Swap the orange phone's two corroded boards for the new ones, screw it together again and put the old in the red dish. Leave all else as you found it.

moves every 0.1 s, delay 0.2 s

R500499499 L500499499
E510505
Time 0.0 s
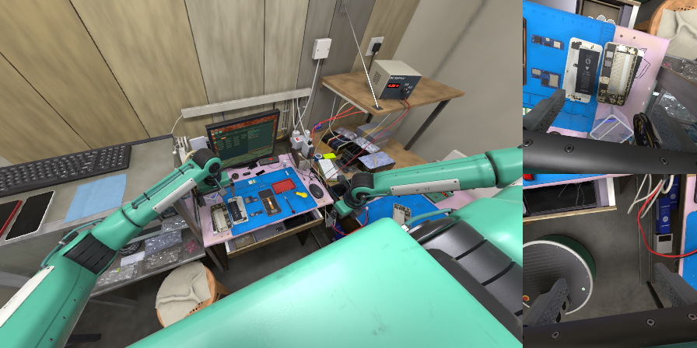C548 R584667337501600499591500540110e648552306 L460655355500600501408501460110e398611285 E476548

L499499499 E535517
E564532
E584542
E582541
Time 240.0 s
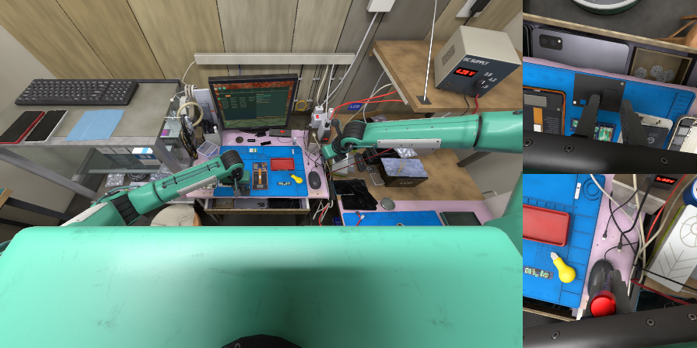C560 R572662363490597524592500538006e642559305 L478687339500600500400500500027e396628294 E500560

L499509500
L500507499
L500504499
hold
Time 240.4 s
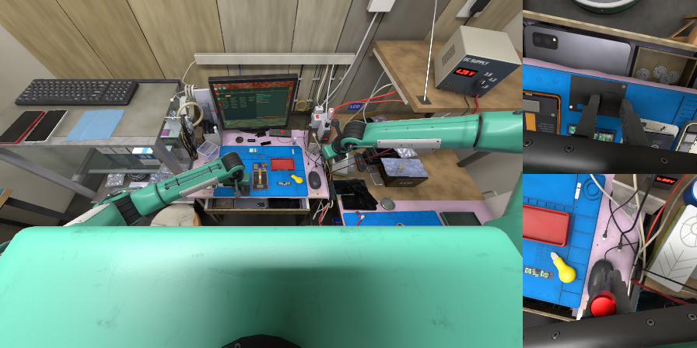C560 R572662363490597524592500538006e642559305 L478692340500600500400500500027e397630293 E500560

L499500499
L499500499500500500486
hold
hold
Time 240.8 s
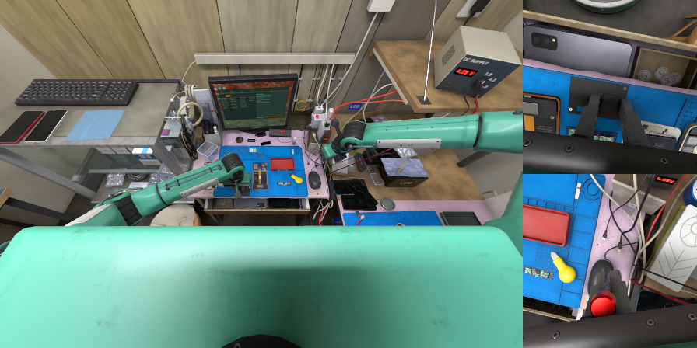C560 R572662363490597524592500538006e642559305 L478692340500600500400500500019e397630293 E500560

hold
L499499500
L501493502500500500490
L504487506
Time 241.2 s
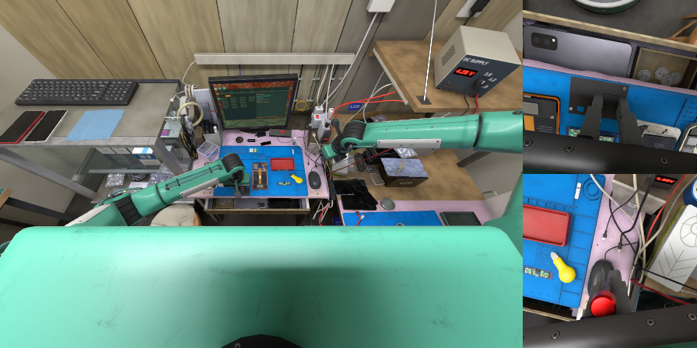C560 R572662363490597524592500538006e642559305 L478692340500600500400500500019e397630293 E500560

L511488517500499500500
L518494529
L523497536
L524498538
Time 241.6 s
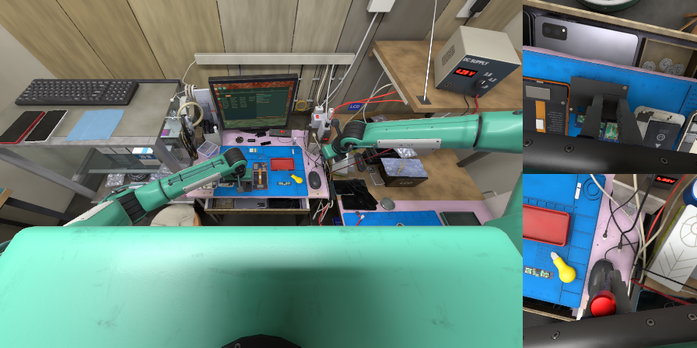C560 R572662363490597524592500538006e642559305 L483688347500600500400500499019e403629298 E500560

L523498538e534491526
L522497536
L520497533501499500500
L517499527
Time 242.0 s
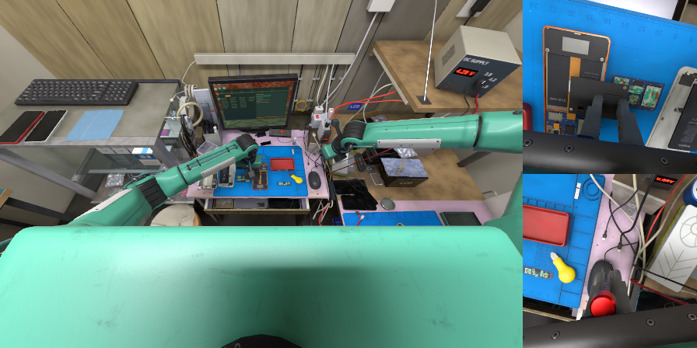C560 R572663362490597524592500538006e642559304 L493688363500600500400500499019e417626308 E500560

L511501518
L505503509
L501503503
hold
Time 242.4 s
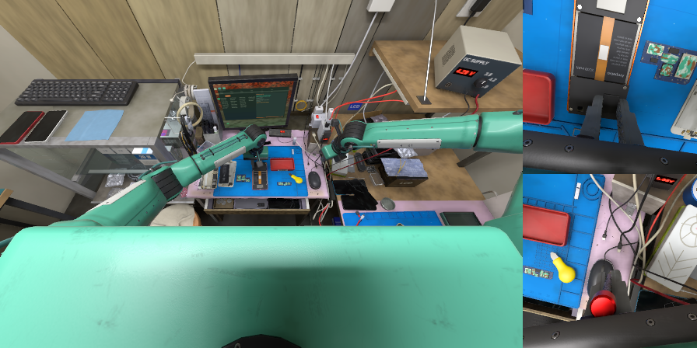C560 R572663362490597524592500538006e642559304 L498689372500600500400500498019e426624313 E500560

hold
hold
L499500498
L499501498
L499501499
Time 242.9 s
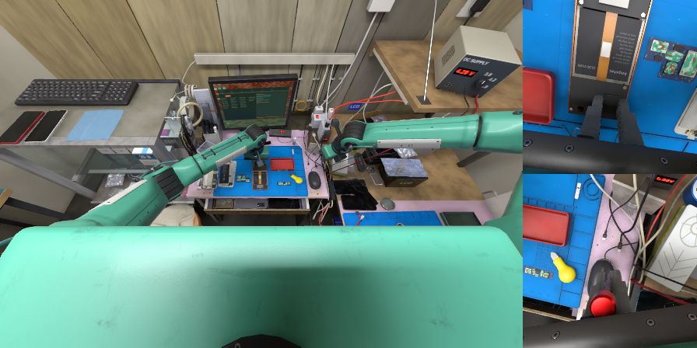C560 R572663362490597524592500538006e642559304 L498689372500600500400500498019e426624313 E500560

L499501499
L499501499
L499501499
L499501499
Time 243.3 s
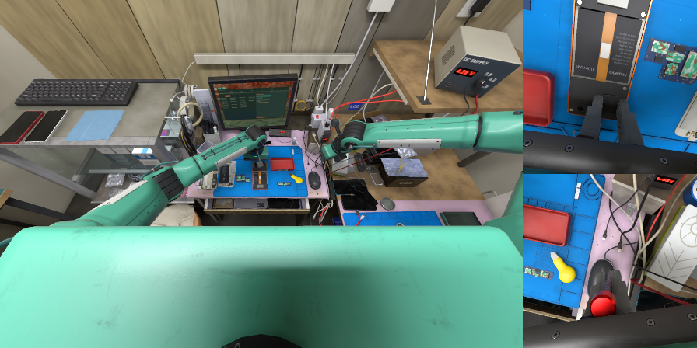C560 R572663362490597524592500538006e642559304 L498690372500600500400500498019e426624312 E500560

hold
L499501499
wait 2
L499500499
L499499499
hold
L499499499500500500510
L499499499500500500508
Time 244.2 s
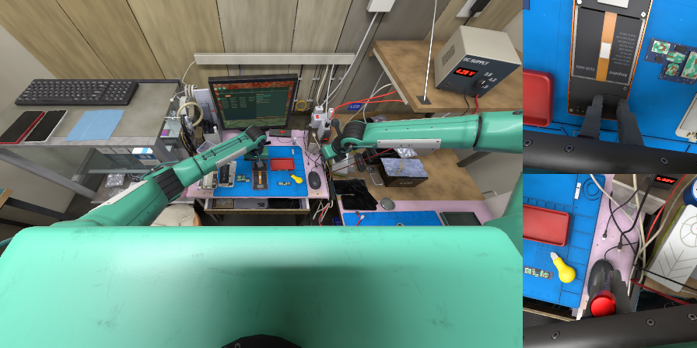C560 R572663362490597524592500538006e642559304 L498690372500600500400500498019e426624312 E500560

hold
L499495499
R497499499 L498489499500501500500
R487501496500499500500 L495481497500504500500
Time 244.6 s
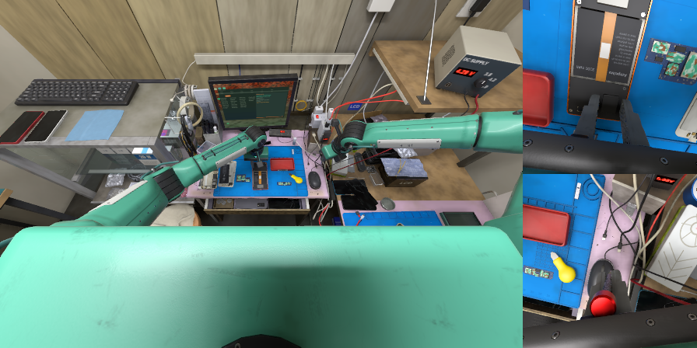C560 R572663362490597524592500538006e642559304 L498690372500600500400500498027e426624312 E500560

R473503492500497500500 L489475494500510500500
R458505488500494500500 L473473487500523500500
R449506486500492500500 L458475480500535500500e449484497
R444507484499492500500 L452478474499542499500e443480494
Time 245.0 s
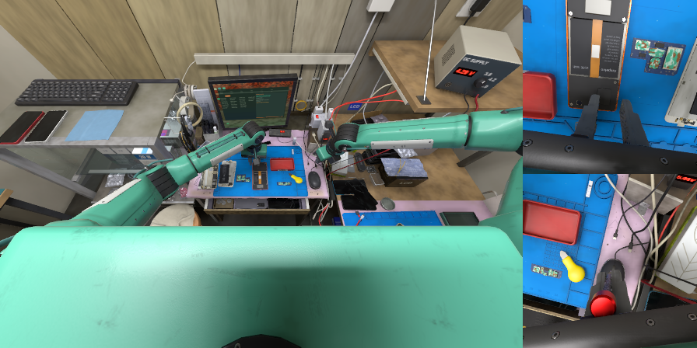C560 R562664360489597523591500542006e637561310 L492681370500600501401499516027e417622313 E500560

R443507484499492500500 L453479470499544499500
R444508484500492500500 L457482465499544500500
R445508484500492500500e457512528 L460483460499544500500
R446508485499492500500 L463486457499544500500
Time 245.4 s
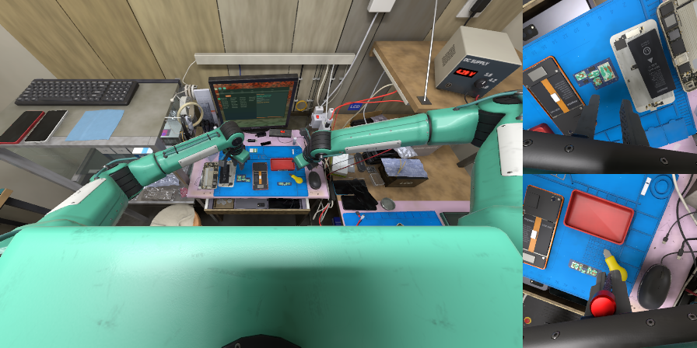C560 R539668354487597521585500553006e623566321 L474672357500600501429500571027e394613308 E500560

R446508485499492500500 L463488454499545500500
R451511486500493500500 L463488453499545500500
R460514488500494500500 L465488454499543500500
R476517492500496500500 L469489458500539501500
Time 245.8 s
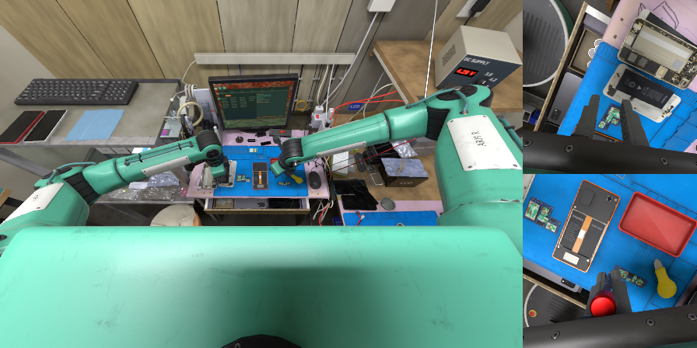C560 R517672348485597518578500562006e605572331 L458667339501600500486500599027e374604298 E500560

R491519497 L474491464500534500500e472475479
R500513499 L481493473499525500500
L488495482499517500500
L494497489499509501500
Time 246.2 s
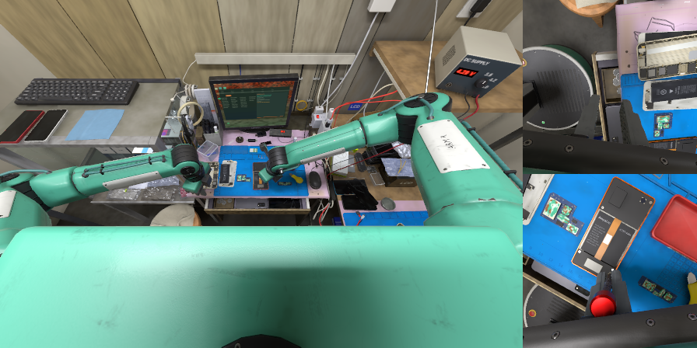C560 R510679346485597518576500565006e599577333 L447663325501600500535499594027e361594289 E500560

hold
L500499499500500500500
hold
hold
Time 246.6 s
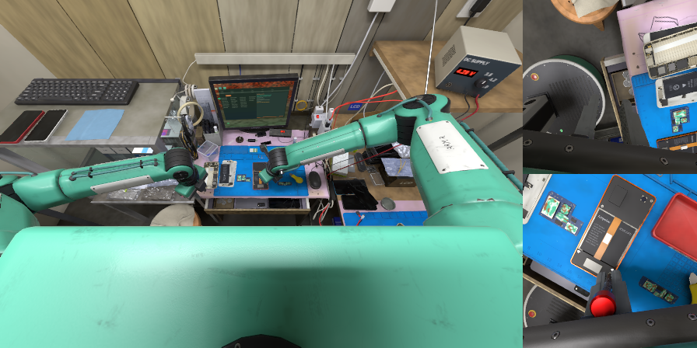C560 R510679346485597518576500565006e599577333 L445662322500600500542500591027e360592287 E500560

hold
hold
R501500500 L502499499
R502500500 L503499499
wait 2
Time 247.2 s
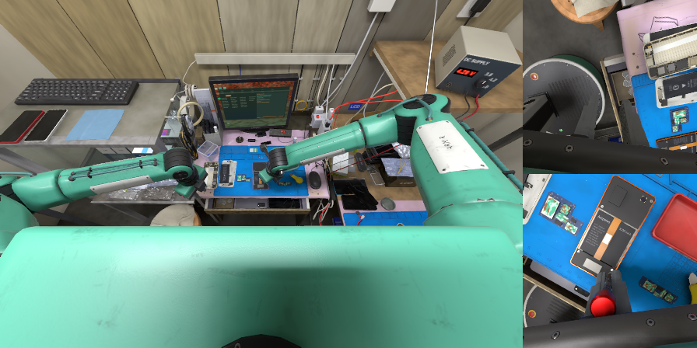C560 R511679347485597518576500565006e599577333 L445662322500600500542500591027e360592287 E500560

hold
R501502499
R502505498
R502505498
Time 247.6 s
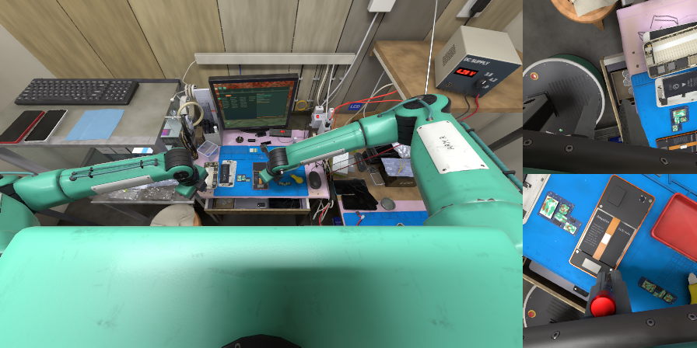C560 R511679347485597518576500565006e599578333 L445662322500600500542500591027e360592287 E500560

R501503498
hold
hold
hold
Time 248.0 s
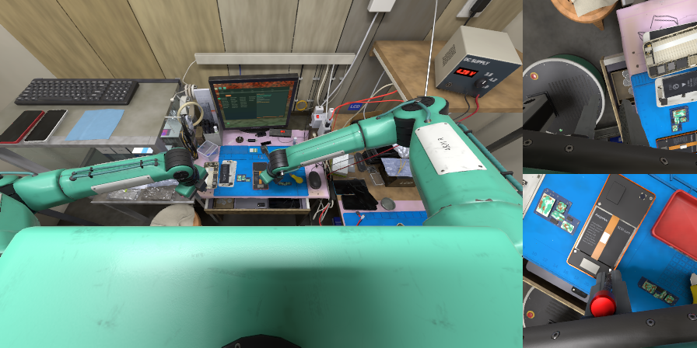C560 R511681346485597518576500565006e599579332 L445662322500600500542500591027e360592287 E500560

hold
R500498499
R500497499
R500499499
